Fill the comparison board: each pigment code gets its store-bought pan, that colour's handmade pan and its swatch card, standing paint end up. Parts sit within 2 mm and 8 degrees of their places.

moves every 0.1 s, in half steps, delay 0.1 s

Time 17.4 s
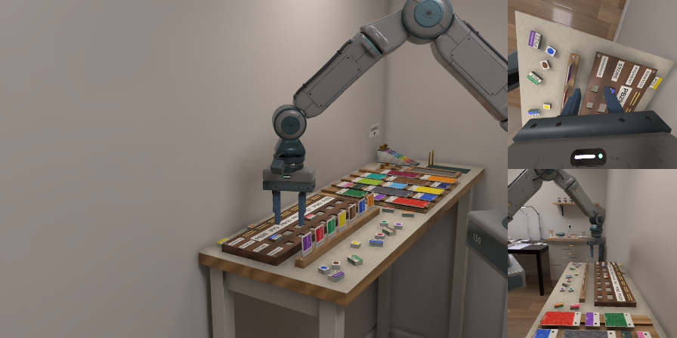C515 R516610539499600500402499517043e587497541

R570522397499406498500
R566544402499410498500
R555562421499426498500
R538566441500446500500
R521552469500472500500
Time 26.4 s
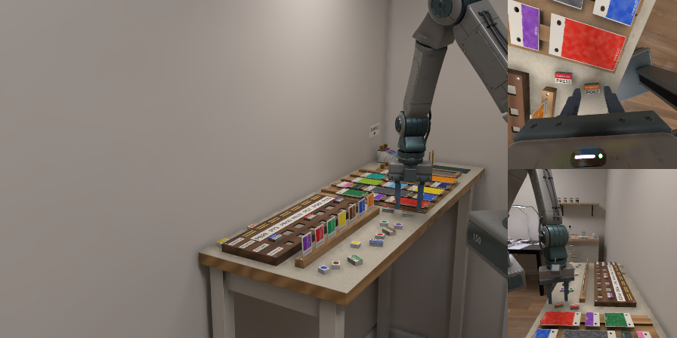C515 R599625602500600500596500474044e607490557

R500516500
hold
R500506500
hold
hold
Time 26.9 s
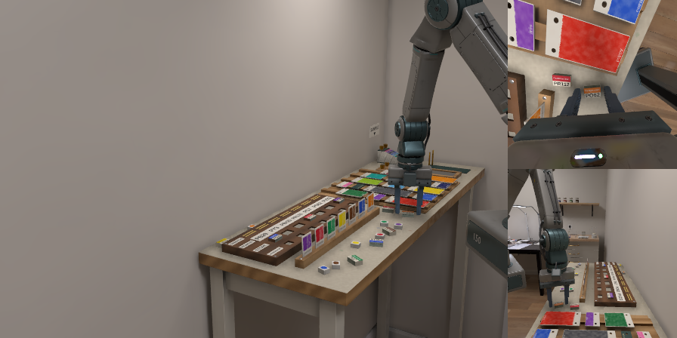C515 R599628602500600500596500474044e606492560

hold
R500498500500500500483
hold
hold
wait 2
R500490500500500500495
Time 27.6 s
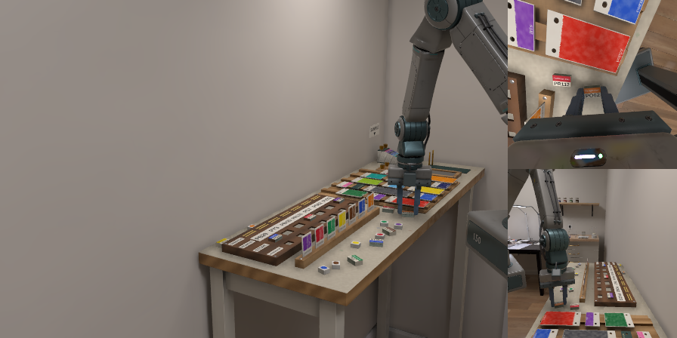C515 R599627603500600500596500474031e606492560

R499476498500498500500
R494448499500494500500
R484424502500488500500
R449418509500466500500
R411432515500440500500
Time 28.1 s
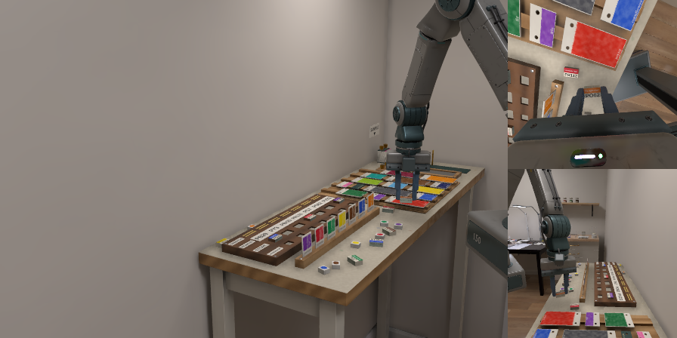C515 R596615603500600500598500481031e609487553

R378460522500420500500
R364484523500410500500
R360496523498408501500
R363502521500410503500
R383510518500422503500
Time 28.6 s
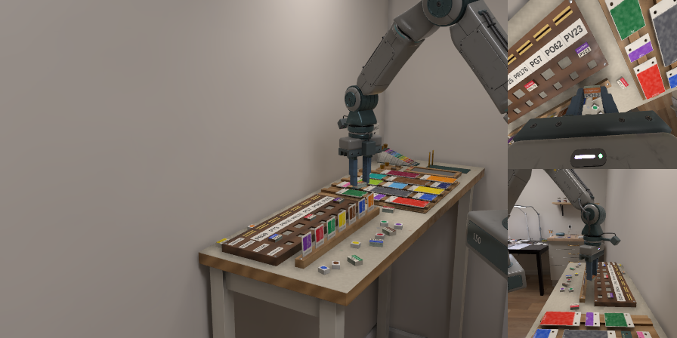C515 R563607608501600499584500554031e602490552

R411522515501440502500
R447546510501464502500
R478566504
R496558501
R503536500500500500500
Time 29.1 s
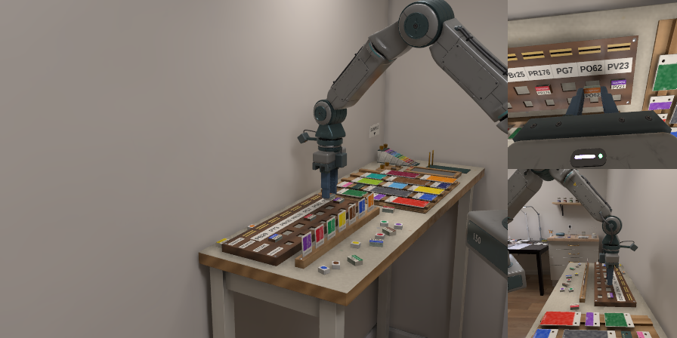C515 R546618610500600500558500582031e592501560

R503516500
R502506499
hold
hold
hold
R500504500
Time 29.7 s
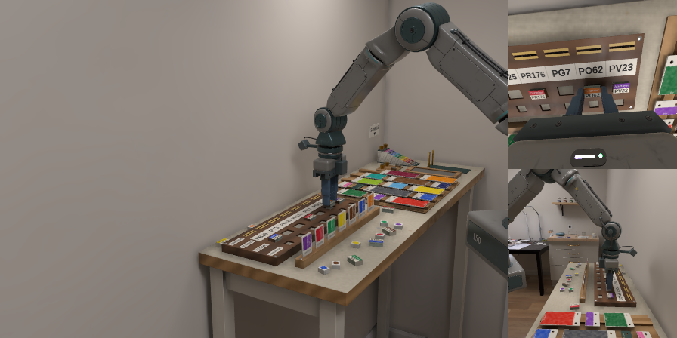C515 R546621610500600500558500582031e590504561

R500508500
R500510500
R500510500
R499508498
hold
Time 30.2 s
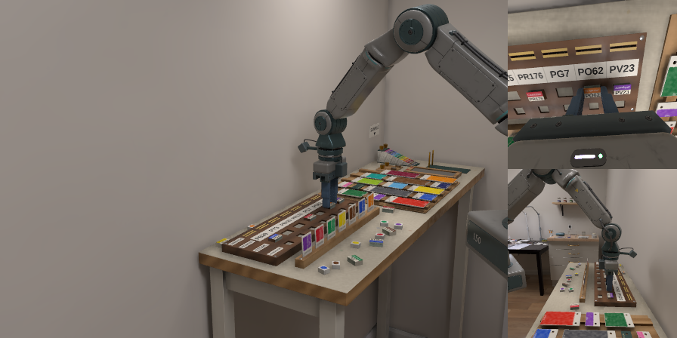C515 R546623610500600500558500582031e590505562

R500504500
hold
hold
R500500500
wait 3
R500500500500500500510
R500500500500500500508
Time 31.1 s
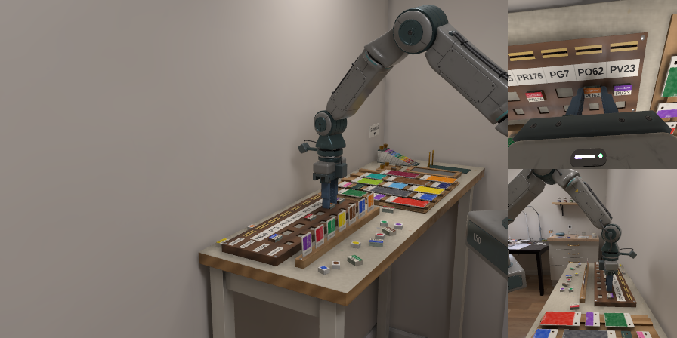C515 R546624610500600500558500582031e590505562

hold
hold
R500496500
R500488497500502500500
R511470484500506500500
R531440459500516500500
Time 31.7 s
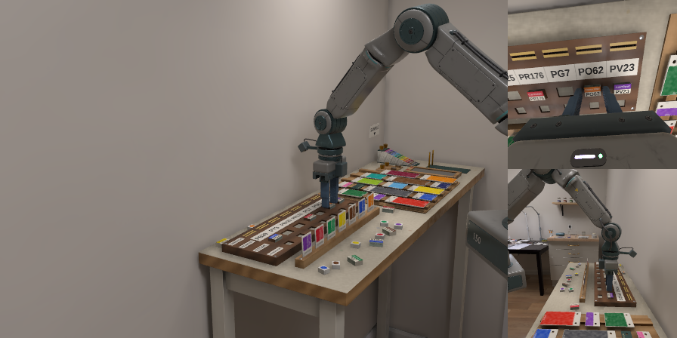C515 R547622610500600500559500581039e590504562

R557420432500526500500
R576424408500536500500
R586456392500544500500
R590504384499546498500
R588544391499544498500
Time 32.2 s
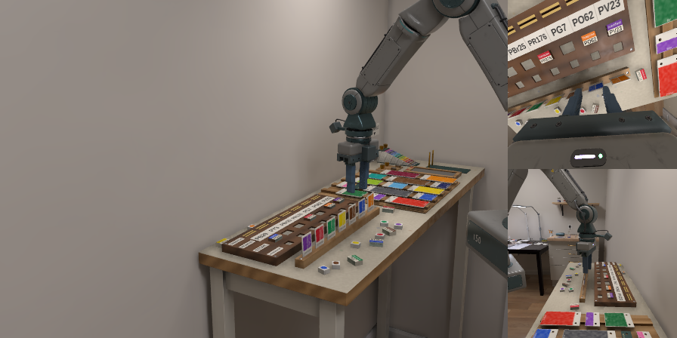C515 R564607588499600500580501560039e604486545

R574574409499536498500
R553578435499526498500
R528558464499514498500
R510532487500506500500
hold
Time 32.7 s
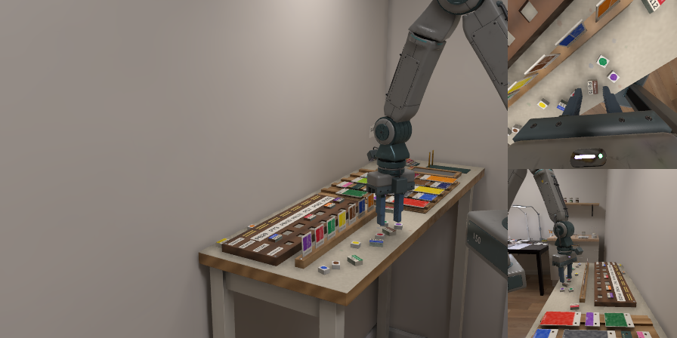C515 R578623571500600500592500539039e605485540

hold
hold
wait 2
R498508501500500500494
R498514501
R498516501
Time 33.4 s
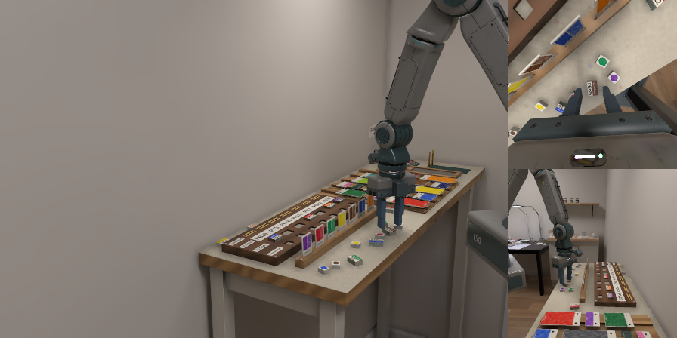C515 R578625571500600500592500538039e603486541

R500516503
R500512500
R500506500
hold
hold
hold
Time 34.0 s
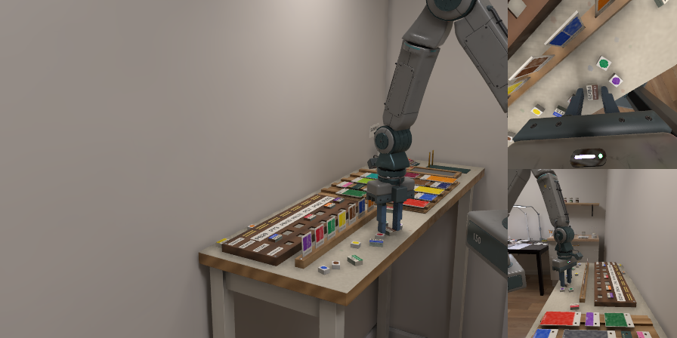C515 R578628571500600500592500538033e601488544

hold
hold
R500500500500500500484
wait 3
R500494500500500500496
R497486500500498500505
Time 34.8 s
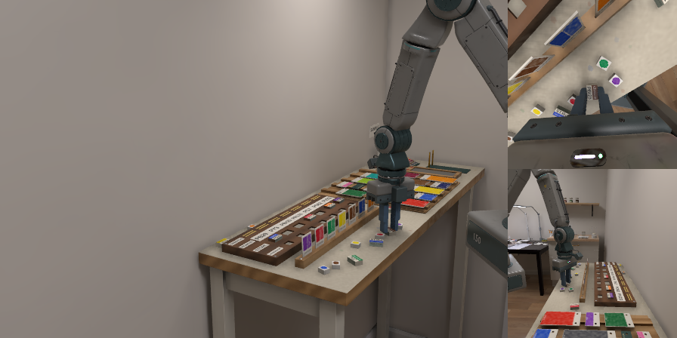C515 R578627571500600500592500538020e601488544

R484462502500482500500
R461432505500458500500
R438416507500432500500
R416416508500408500500
R406436511500394500500
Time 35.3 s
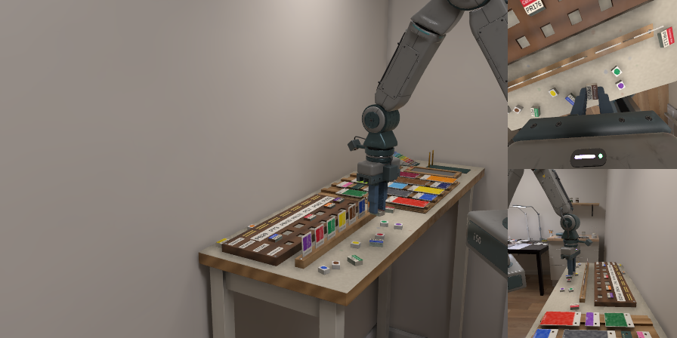C515 R568612572500600500572500569020e607483538

R401466512500390500500
R400488510500390500500
R399498509500392500500
R400500510501392502500
R402500509500390503500
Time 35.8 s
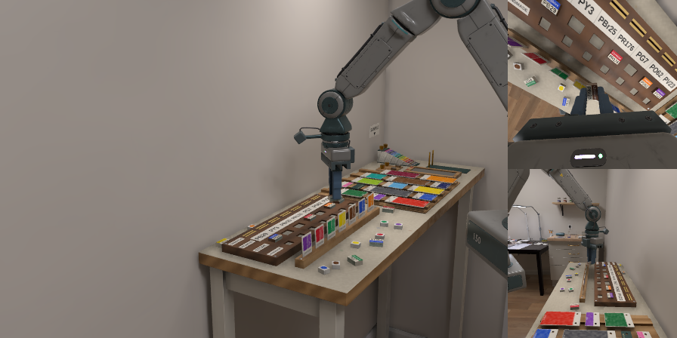C515 R542606574501600500480500598020e602487543

R409508509498400501500
R426522508500416500500
R448544504501442502500
R474564502500472503500
R493566500
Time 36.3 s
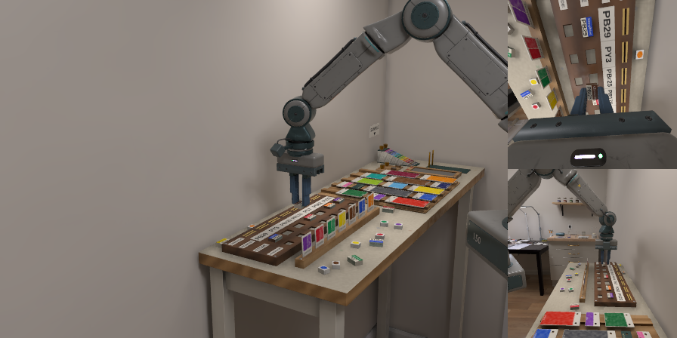C515 R523612576501600500419500559020e590499553

R500548500500498500500
R502526499
hold
hold
hold
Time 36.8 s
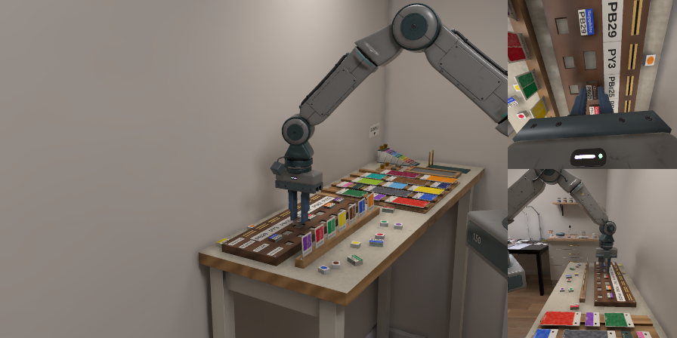C515 R522621576500600500418500557020e586504555

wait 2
R500504500500502500500
R497508500
R497510500
R500510500
R500508500
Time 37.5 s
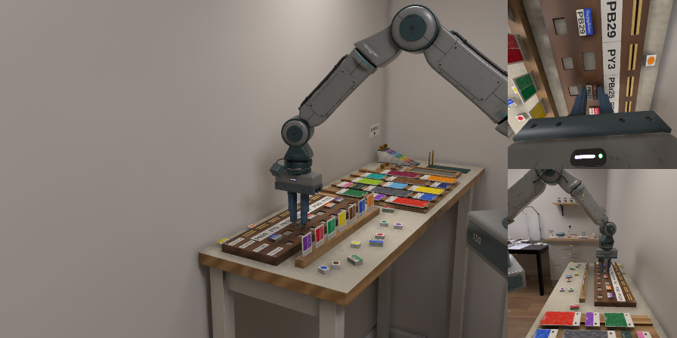C515 R522623576500600500419500558020e585505555

R500506500
R500504500
hold
hold
R500502500500500500524
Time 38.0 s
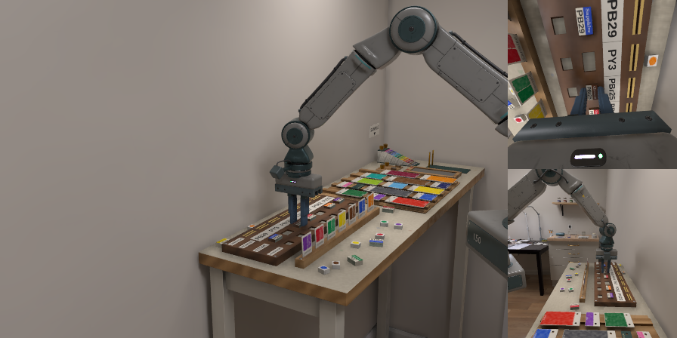C515 R522624576500600500419500558020e585506556

hold
hold
hold
R500492500
R500482500
R491474494498510501500
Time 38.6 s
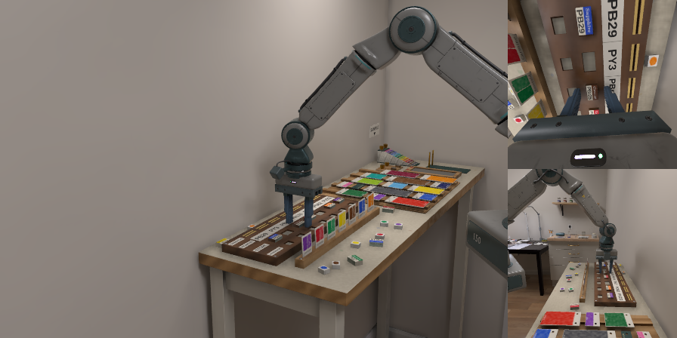C515 R522624576500600500419500558044e585506556

R473474488495528504500
R445482477492554509500
R415492464490582513500
R395498457489600518500
R386500456492608523500
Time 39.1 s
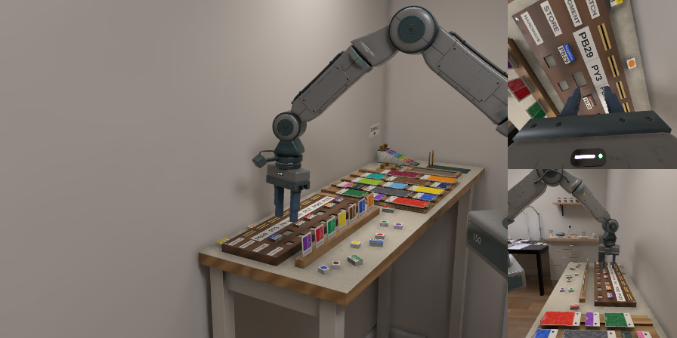C515 R511618571493600496446500584044e582506552

R385500461498610524500
R387500463502610523500
R397504467506600521500
R418512474508584517500
R445520484507558512500
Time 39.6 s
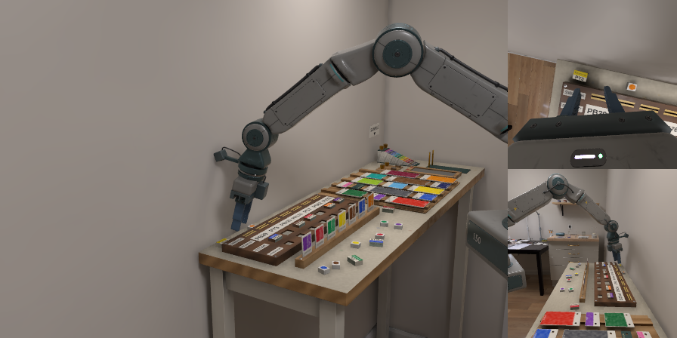C515 R482619561475596511539500592044e568516530

R472526493505528506500
R493520500502510503500
R500510503
R500502500
hold
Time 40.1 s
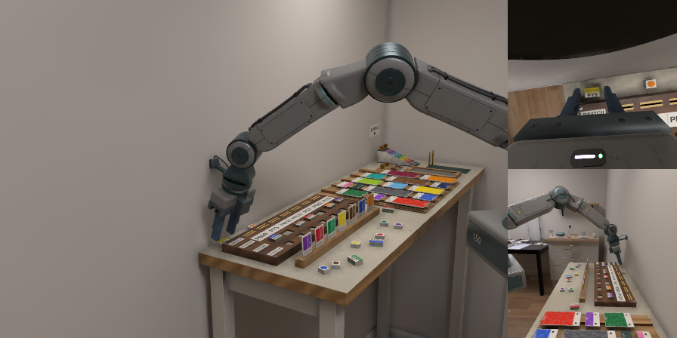C515 R475623558473594521562500578044e563525521

hold
hold
R499506498500498500500
R499512498
R499516498
R500516500
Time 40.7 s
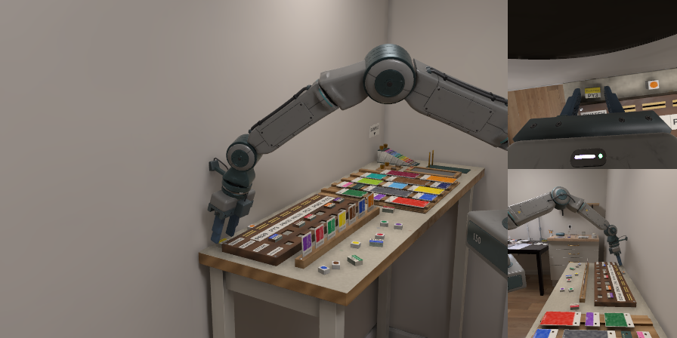C515 R474625558473594521562500579044e562525521

R500512500
hold
R500500500
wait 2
R500500500500500500484
hold
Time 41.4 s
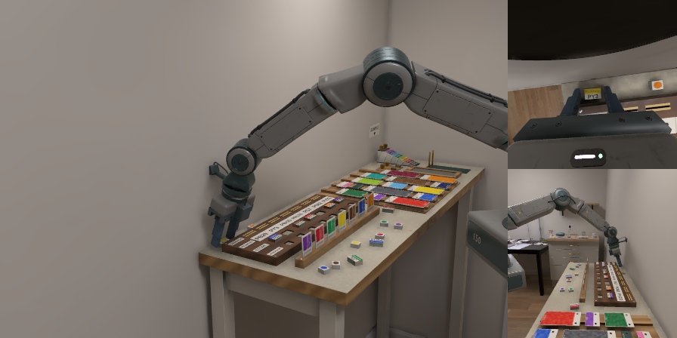C515 R474627558473594521562500579044e562527521

hold
hold
R500494500
R500482500500500500496
R508466501
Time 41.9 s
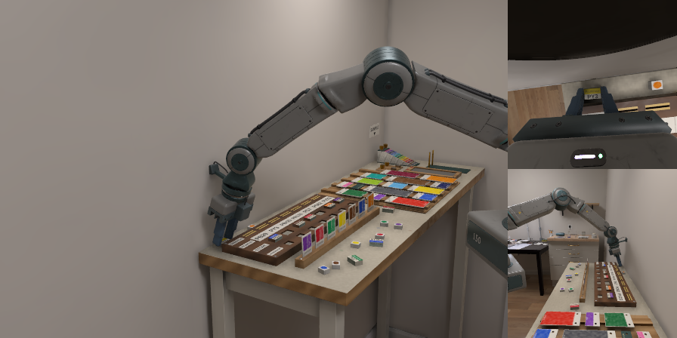C515 R474626558473594521562500579031e562526521

R520452503
R548454507500498500500
R586474515500496500500
R617492519500496500500
R632498523499496498500
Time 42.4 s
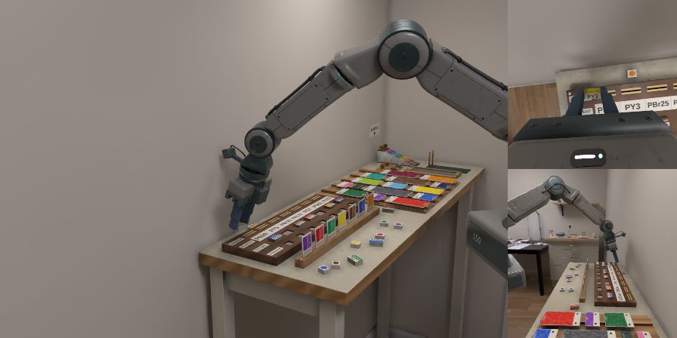C515 R487617560472594521560500580031e569514521

R623500517499496498500
R602500516499496498500
R567502509
R532504506
R508510501502500499500
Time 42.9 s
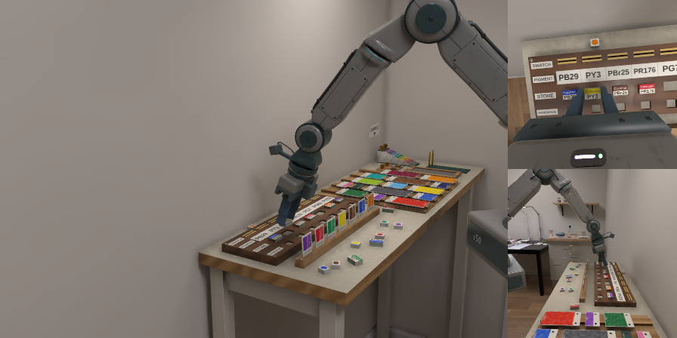C515 R513617565472594519558501581031e583498526

R501518502
R500520500
hold
hold
hold
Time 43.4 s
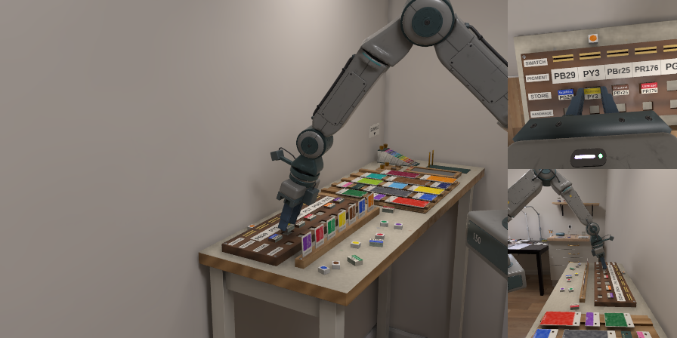C515 R513621565472594520558500582031e582499526

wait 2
R500504503
R500508503
R498510501
R500510500
R500508500
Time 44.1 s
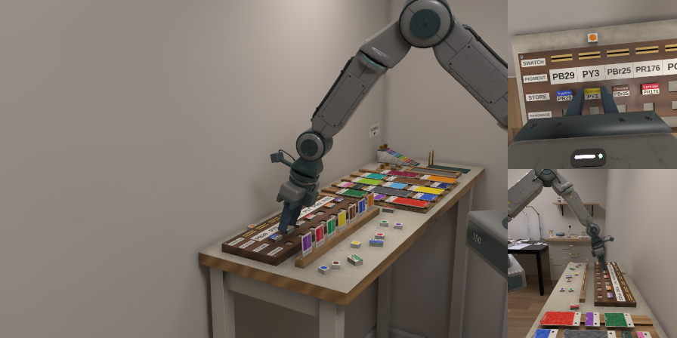C515 R513622565472594520558500582031e581500527

R500506500
hold
hold
R500502500500500500510
R500502500500500500507
hold
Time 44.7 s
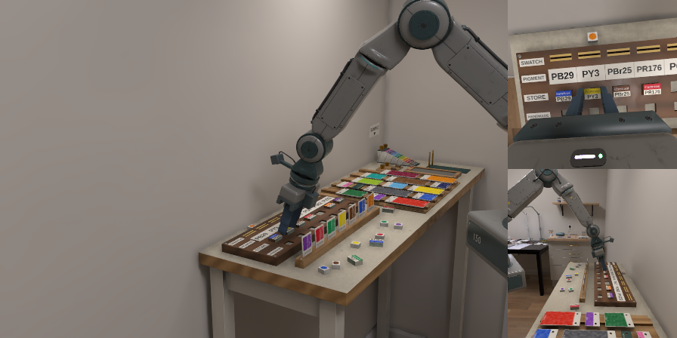C515 R513623565472594520558500581040e580500527

hold
R503494498
R507484492499502498500
R525464473495510494500
R553438447490522487500
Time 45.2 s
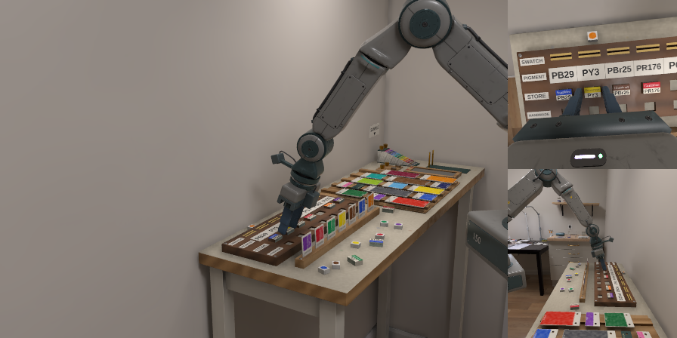C515 R514622564473594520558500581038e581499526

R580428420485534484500
R596440402481540482500
R602474396478544481500
R602512396477544482500
R588546408478538484500
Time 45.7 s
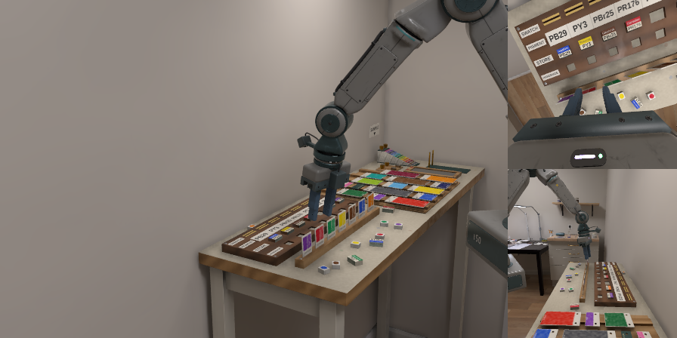C515 R534608544490599511580501560038e597487513

R565570431483528488500
R539572458490516493500
R517550482
R505524496
R500508500
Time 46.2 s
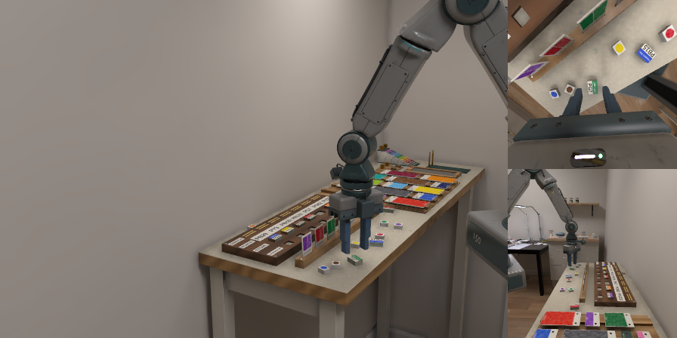C515 R549623528500600500591500542038e594490510

hold
R500500500
hold
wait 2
R500506500500502500494
R500512500500504500500
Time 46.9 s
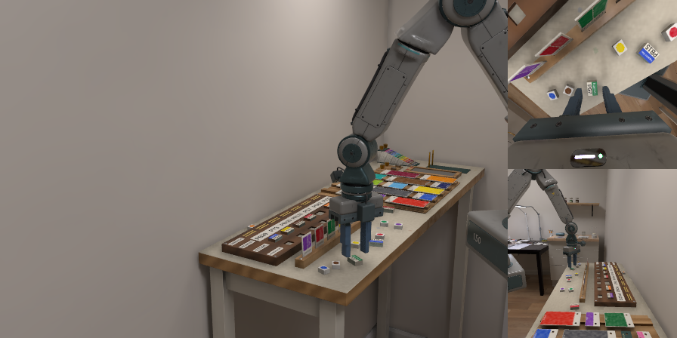C515 R549624528500600500591500542038e593490511

R500516500
R500516500
R501512502
R500506500
hold
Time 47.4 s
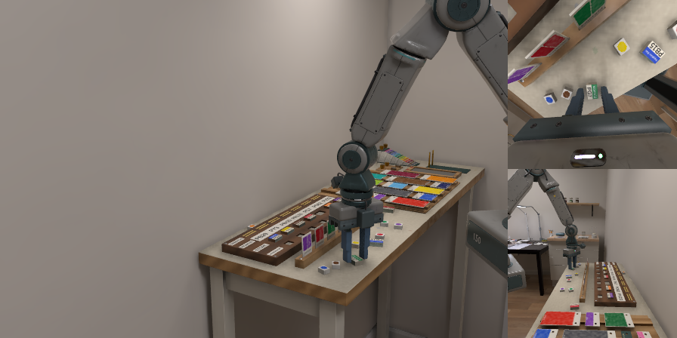C515 R549627528500600500591500540032e590492511

hold
hold
R500500500500500500484
hold
hold
hold
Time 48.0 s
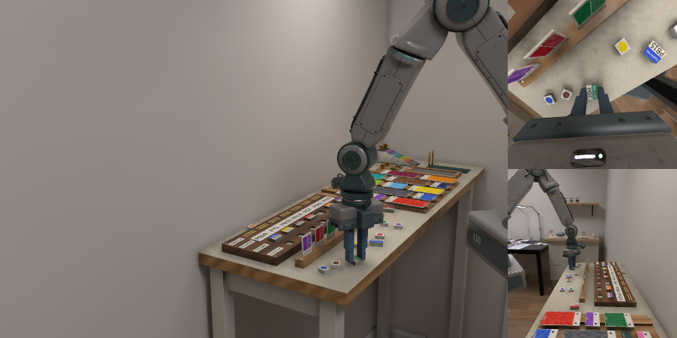C515 R549628528500600500591500540020e590492511

R500498500
R500490503500498500496
R499476508500494500500
R495448534500472500500
R491422564500446500500
R486414598500420500500
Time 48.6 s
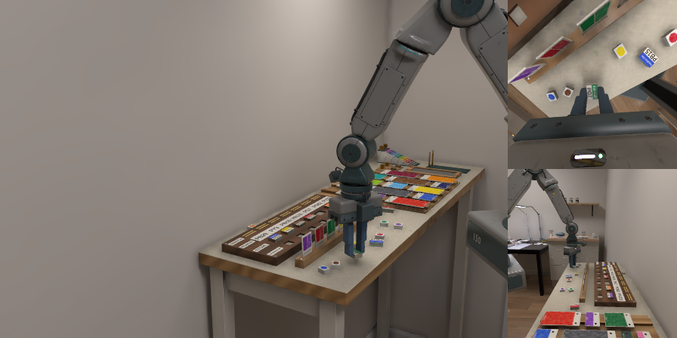C515 R549622531500600500588500548020e594489513

R484424618500402500500
R481450627500392500500
R481476627500390500500
R481494627500390500500
R481500627501390502500
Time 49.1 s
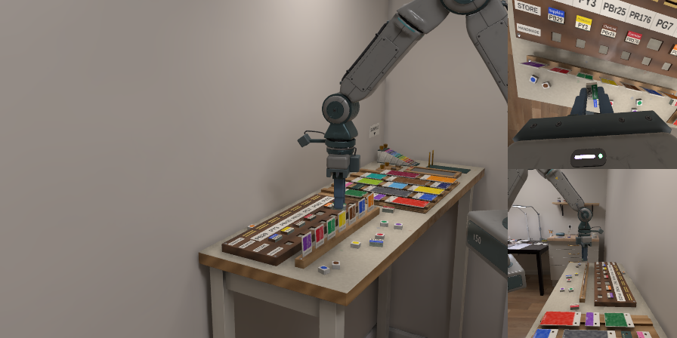C515 R544606561500600500519500598020e600486532

R483500626501390502500
R483502623501394502500
R485514606501408502500
R487532582500428500500
R492554546500458500500
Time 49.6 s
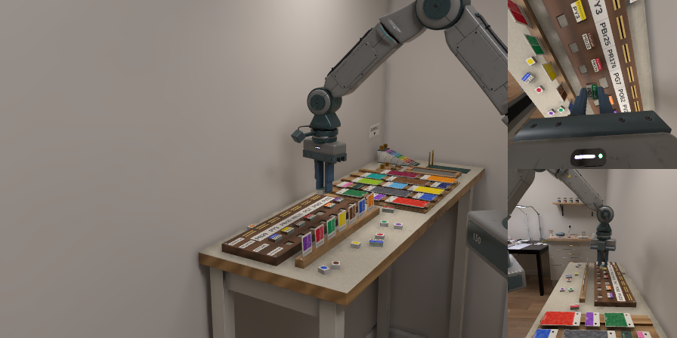C515 R540607593500600500431500573020e598494554

R496570518501484502500
R498560501501496502500
R500536497
R500516497
hold
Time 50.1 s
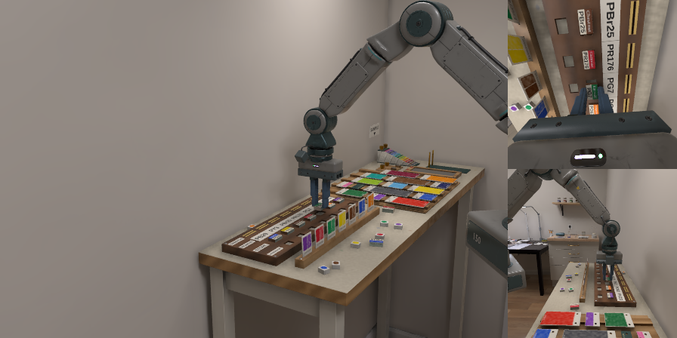C515 R539621599500600500418500558020e593502562

hold
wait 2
R500504500
R500508500
R500510500e492504496
R500512500
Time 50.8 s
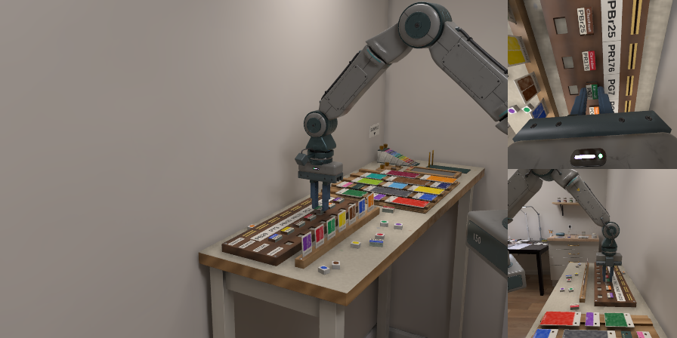C515 R538622599500600500418500558020e592503563

R499510498
R500508500
hold
hold
R500500500
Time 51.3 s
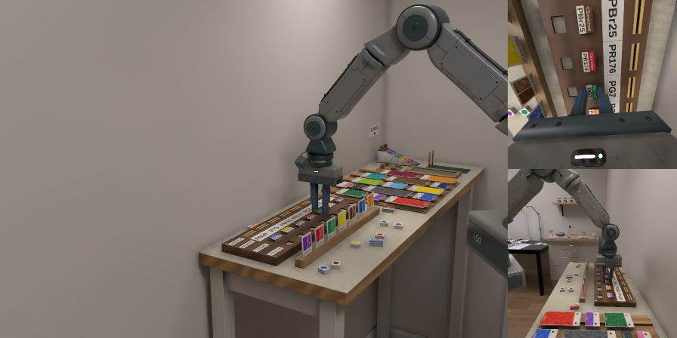C515 R538624599500600500419500558020e591504562

hold
hold
hold
R500500500500500500510
R500500500500500500509
hold
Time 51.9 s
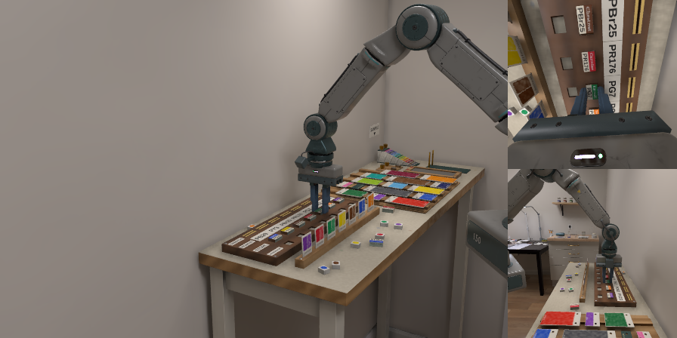C515 R538624599500600500418500558030e591504562

hold
R500496500
R504488499500502500500
R518470494500514500500
R548440484500540500500
R578420471500566500500
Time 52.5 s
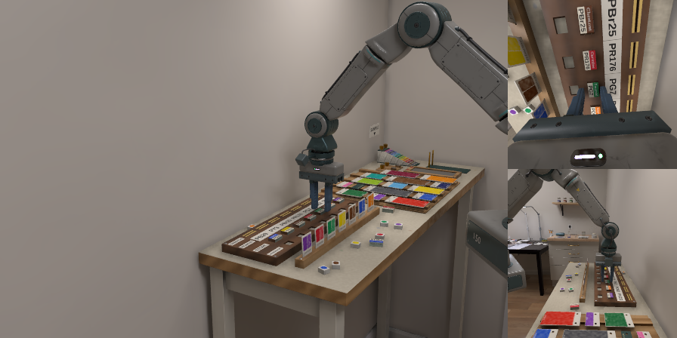C515 R540621599500600500421500561029e593502561

R610424460500590500500
R626454455499604498500
R628502453499606498500
R613546460499592498500
R577576472499564498500
